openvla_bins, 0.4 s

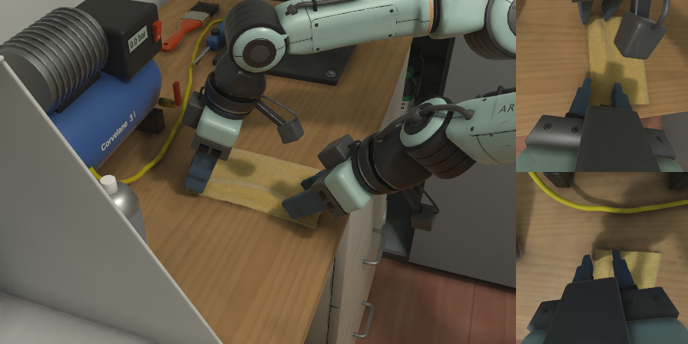R -81 0 811, -35 70 63, 13 -63 77, 35. L 60 33 762, -56 30 77, 57 -53 63, 36. Camera 541, -2 -77 -63

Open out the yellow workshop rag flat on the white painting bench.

128 128 128 128 128 128 94 127 132 134 129 104 107 99
